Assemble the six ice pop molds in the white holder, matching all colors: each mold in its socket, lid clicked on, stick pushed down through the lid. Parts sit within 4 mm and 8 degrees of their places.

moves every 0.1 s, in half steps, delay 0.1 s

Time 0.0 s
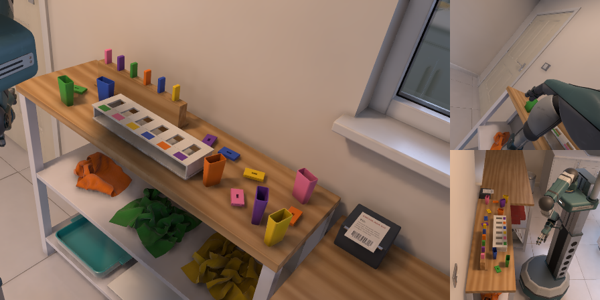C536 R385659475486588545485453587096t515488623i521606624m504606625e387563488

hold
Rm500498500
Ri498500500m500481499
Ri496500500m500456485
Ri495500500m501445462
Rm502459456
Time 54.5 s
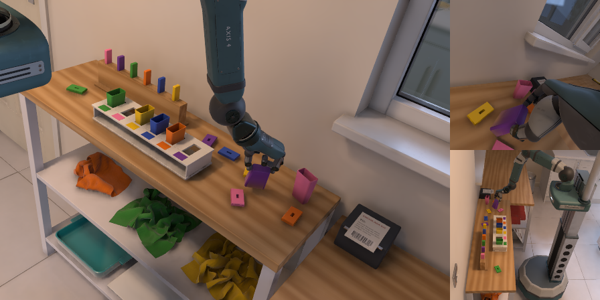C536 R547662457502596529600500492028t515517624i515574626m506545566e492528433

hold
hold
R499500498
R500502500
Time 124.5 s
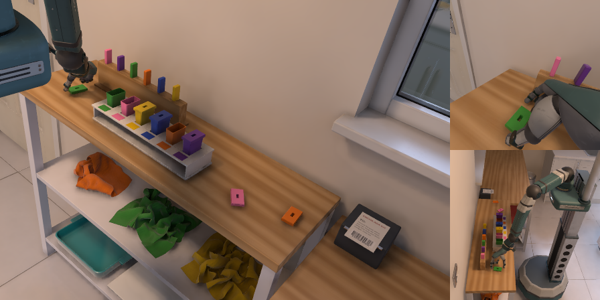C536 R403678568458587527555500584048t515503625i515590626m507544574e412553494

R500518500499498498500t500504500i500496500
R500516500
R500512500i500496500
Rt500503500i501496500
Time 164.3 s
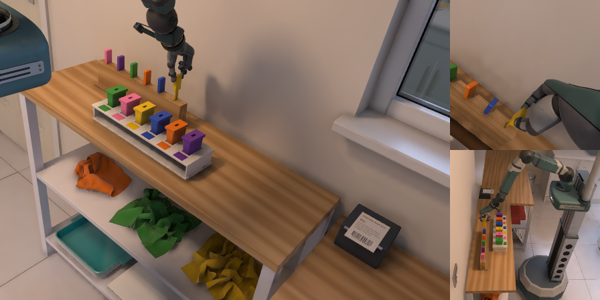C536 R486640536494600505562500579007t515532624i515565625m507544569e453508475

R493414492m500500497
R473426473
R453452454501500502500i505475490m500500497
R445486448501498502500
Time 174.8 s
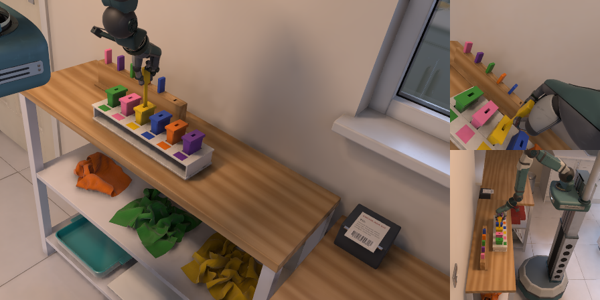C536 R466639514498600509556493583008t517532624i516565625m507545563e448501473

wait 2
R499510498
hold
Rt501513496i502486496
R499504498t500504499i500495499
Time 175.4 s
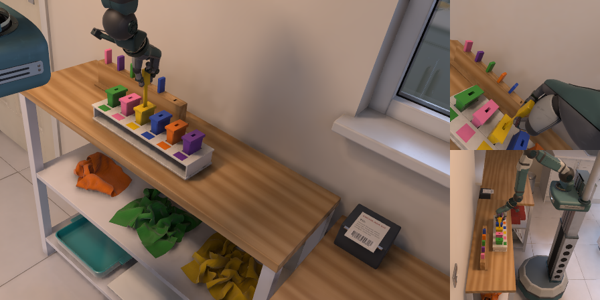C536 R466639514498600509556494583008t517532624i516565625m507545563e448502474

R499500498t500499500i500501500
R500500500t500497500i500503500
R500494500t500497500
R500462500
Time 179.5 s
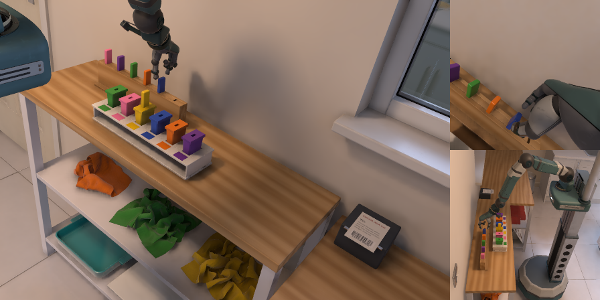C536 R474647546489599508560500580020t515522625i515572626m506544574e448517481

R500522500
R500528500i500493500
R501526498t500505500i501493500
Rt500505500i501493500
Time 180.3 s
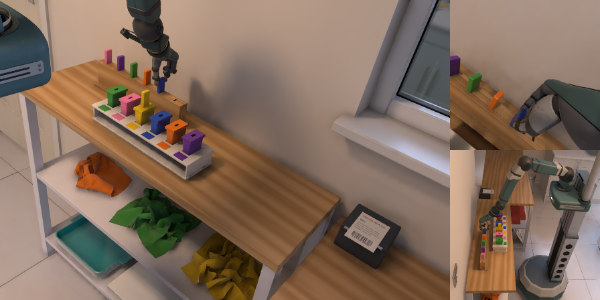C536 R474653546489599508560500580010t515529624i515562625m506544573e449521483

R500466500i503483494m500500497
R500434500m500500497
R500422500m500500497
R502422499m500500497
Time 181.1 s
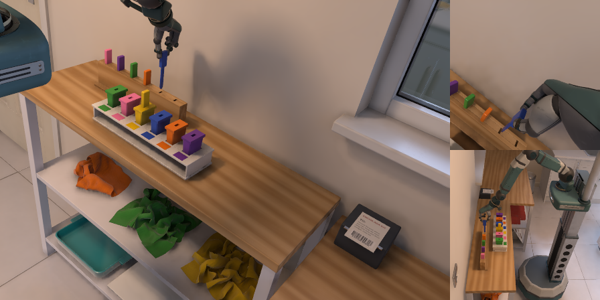C536 R474626544489599508560500580009t515529624i516562625m506544566e445497472

R527480415497506497500
R529514408495508497500
R528532412495508497500m500501498
R526534421495508497500
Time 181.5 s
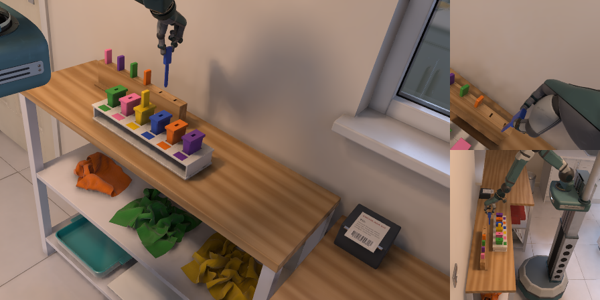C536 R480623527492599506564500577009t515529624i516562625m506544564e448492466

R521528437498508499500
R516518456498506499500
R510510476
hold
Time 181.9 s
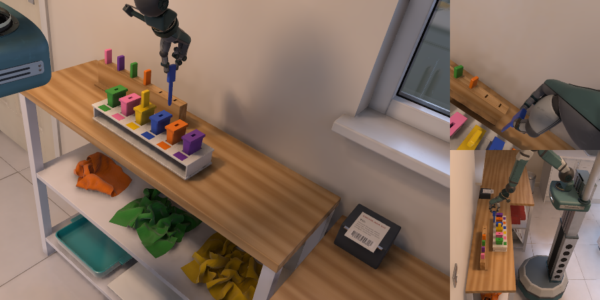C536 R483628515493600505567501574010t515529624i516562625m506545562e452493464

R501500498
hold
hold
hold
R480502477501498498500
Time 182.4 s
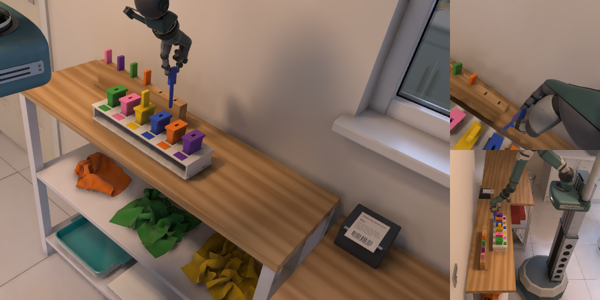C536 R484628515494600505567501574010t515529624i516562625m506545562e452493464

R463504455501496496500
R464504457
R477506473499498498500
R491508490
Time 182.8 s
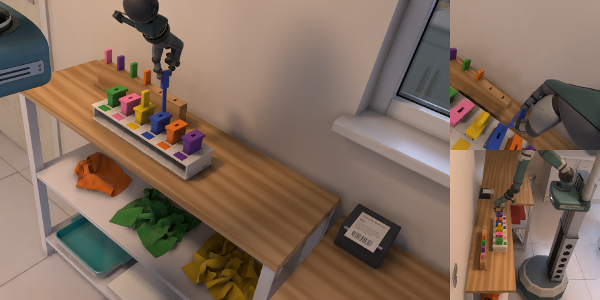C536 R477629507496600505566499575010t515529624i516562625m506545562e451492463

R499510498
R500514500
R499516498
R500512500
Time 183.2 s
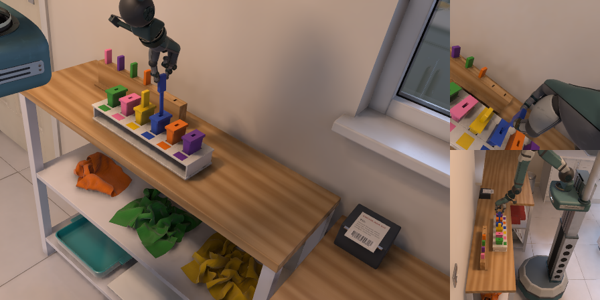C536 R477631507496600505566499576009t516529624i516562625m506545562e452493465

R502510499
R505516496495496497500
R508520493494492495500
R507516494495494497500
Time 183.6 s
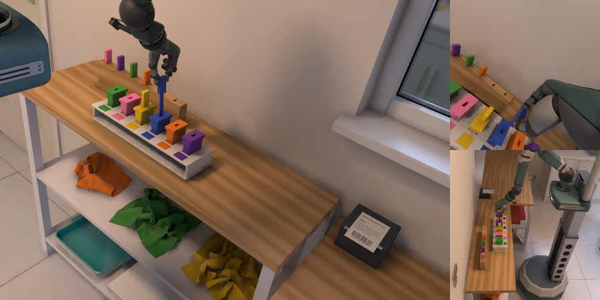C536 R478633506497600503564499577009t516529624i516562625m506545562e453495465

R503510497498498499500
hold
hold
R500502500t501513497i502487496
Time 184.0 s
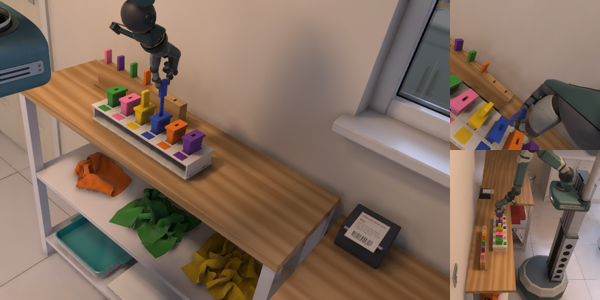C536 R478634506498600502563500578010t516529624i516562625m506545562e454495465

R500500500t500504499i500496499
Rt500499500i500501500
R500496500t500497500i500503500
R500476500t500495500i500505500
R499458496t500495500i500506500m500499505
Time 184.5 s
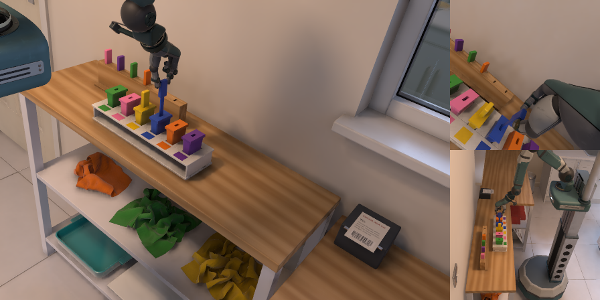C536 R478632506498600502563500578015t516526624i515566625m506545562e453494464

R487466483t500498500m500499506
R477486471i500502500m500500507
R481502479m500500506
R493512492m500500502
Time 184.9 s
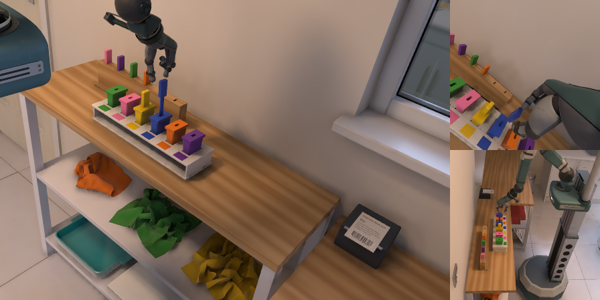C536 R475628502498600502563500578019t515524624i515570626m506544570e451489462

R499524498m500500502
R499536498m500500502
R498548494
R499552496m500500502
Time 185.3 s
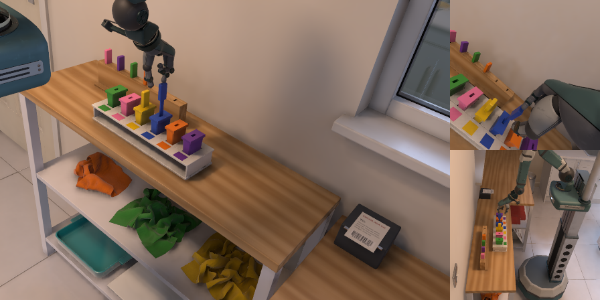C536 R475634501498600503563499578018t515524624i515569625m506544573e453494465

R499552496m500500502
R499552496i499501500
R499550496
R499546498
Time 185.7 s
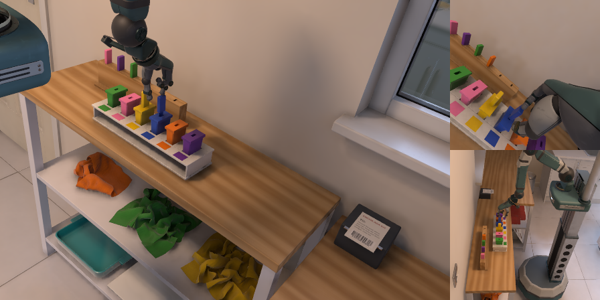C536 R475643501498600503563499578018t515524624i515570625m507544574e456503469

R499530498
R498520494i500502501
hold
hold
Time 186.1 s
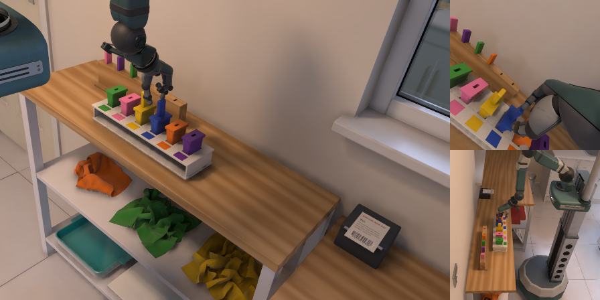C536 R475644501499600504563497578018t515524624i515569624m507544574e457505470

R498494499
R495472506497500503500t500498501i500504502
R491464540499498504500
R483472574502494506500t500499500i500501500
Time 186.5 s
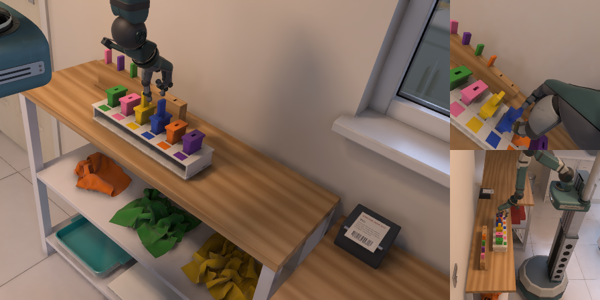C536 R474640504497600503562499578021t515522625i515573626m507544574e454500469

R479492596504494507500i500499499
R478510601507498508500
R478518601507500510500
R476520601507500510500
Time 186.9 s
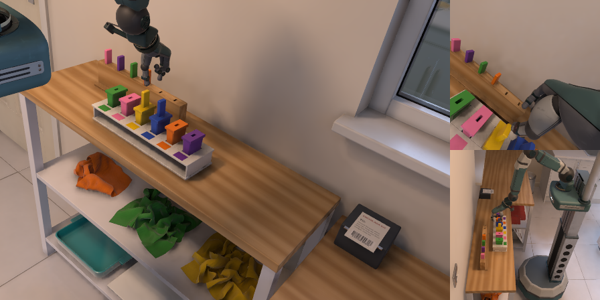C536 R469641524491599507560500580020t515522624i515572625m507544574e448504475

R476520601509500508500
R476522599509502508500
R478520592507502508500
R481518581504500507500
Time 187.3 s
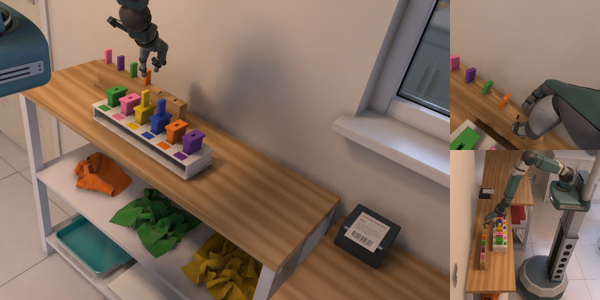C536 R464645545485598511561500579021t515522624i515572625m507544574e444513482

R484514563
R489510545502498501500
R494504523
R498500507
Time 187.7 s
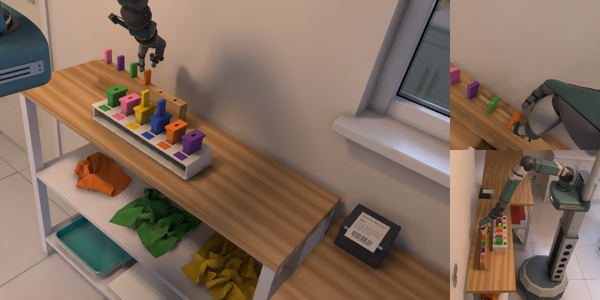C536 R462647555483598512560500580021t515522624i515572625m507544574e441519485

hold
hold
R500512500t500504500i500495500
R500524500
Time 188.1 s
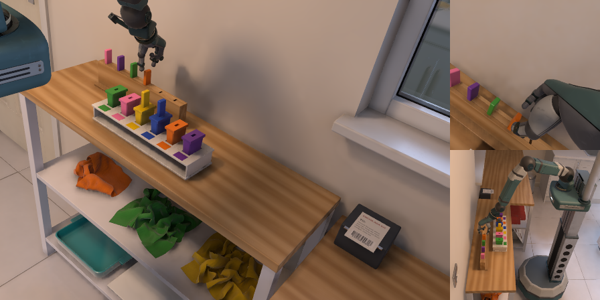C536 R462648555483598513560500580019t515523624i515571625m507544574e441519485

R500528500t500504500i500495500
R500524500t500504500i500495500
R500514500t500504500i500495500
Ri500495500
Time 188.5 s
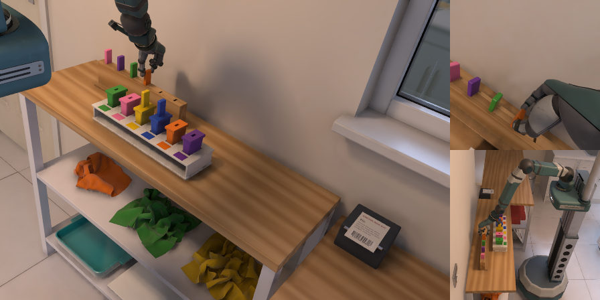C536 R462653555483598513560500580012t516528624i515565626m507544574e442523486

Ri500497499
Rt500508498i501492497m500500498
R500496500t501515496i502486495m500500497
R500466500t501517495i502485495m500500497
R500434500t501517495i502484495m500500497
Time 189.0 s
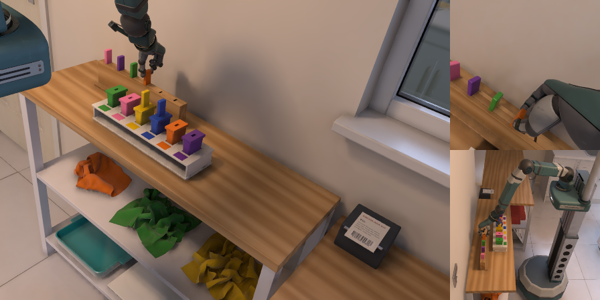C536 R462652555483598513560500580009t516529624i515563625m507544572e442521486

R499418498m500500497
R503426497i503484495m500500497
R514454490m500500497
R524484482497500497500
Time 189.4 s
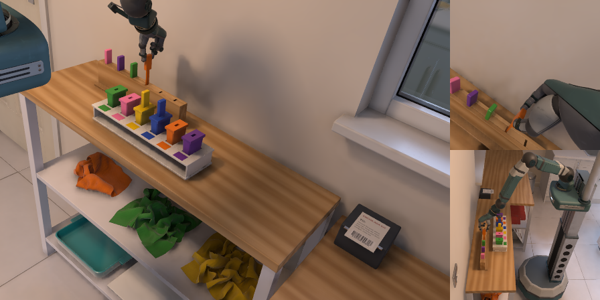C536 R462637555483598513560500580009t515529624i516563625m507544569e441509481

R530502476497500497500m500500497
R532506476496500495500
R530508476496500495500m500500497
R527506479497500497500
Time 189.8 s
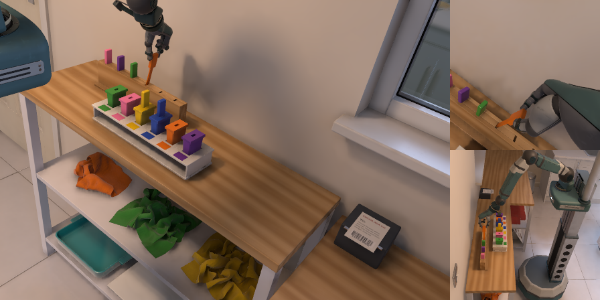C536 R469637550487599510560500580009t515529624i516563625m507544565e444509480

R517482487497500497500m500501498
R512456490
R517440472496498495500
R529440450496498493500
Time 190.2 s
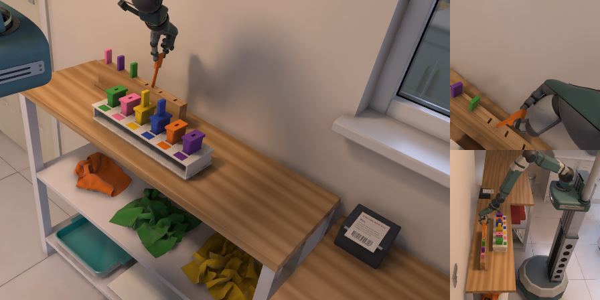C536 R472631547488599509560500580010t515529624i516563625m507545563e445502476

R539458430493500492500
R547480419493500490500
R549498414490498488500
R551508414490498488500t503516495m500500499
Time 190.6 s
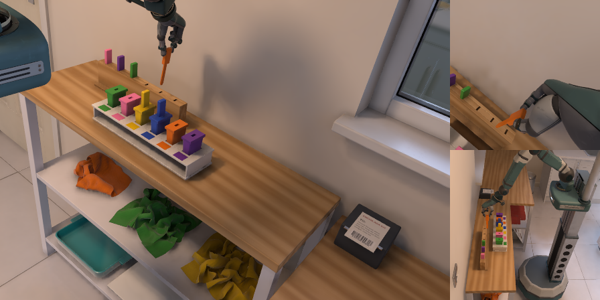C536 R480624532495600505559499581010t515529624i516563625m507545563e448494468

R551512412491500490500
R551514412491502490500
R547512419491504492500
R543510429494504493500
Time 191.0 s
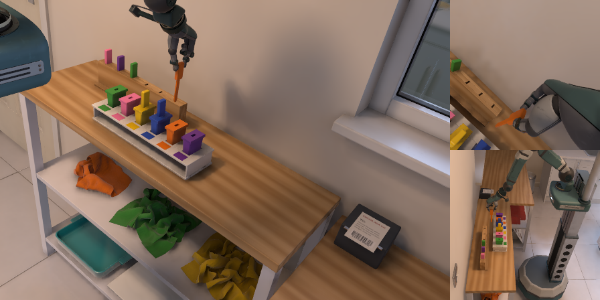C536 R491627514502600499559500581009t516530624i516563625m507545562e455493462

R533508444494504495500
R525506459497504497500
R515504479
R506502492
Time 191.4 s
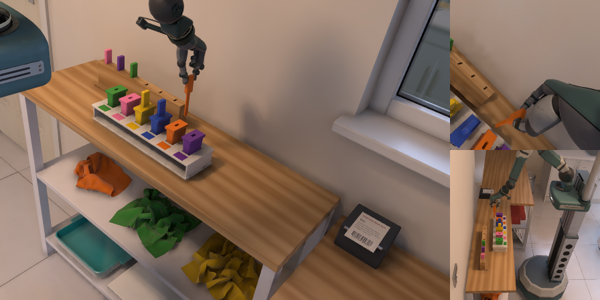C536 R497628504505600496562500579009t516530624i516563625m507545562e459493459

hold
hold
R480500475502502499500
R463502453504504499500
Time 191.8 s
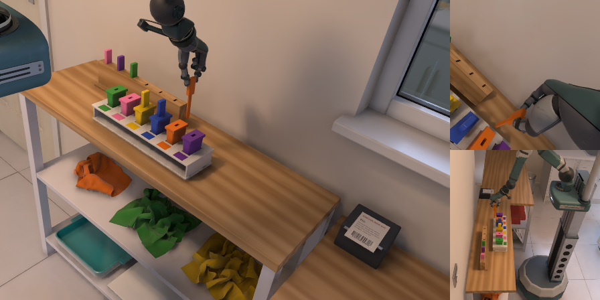C536 R496628502505600496562500578009t516530624i516563625m507545562e458492458

R463502455
R477504473502502499500
R491508490
R499510498
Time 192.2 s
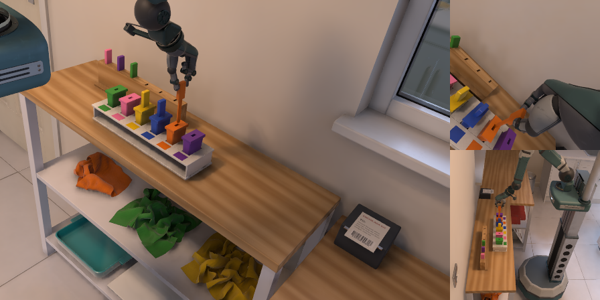C536 R491629495506600498563498577009t516530624i516563625m507545562e458491457

R502512499
R499516498
R499520498
R501522498498498501500
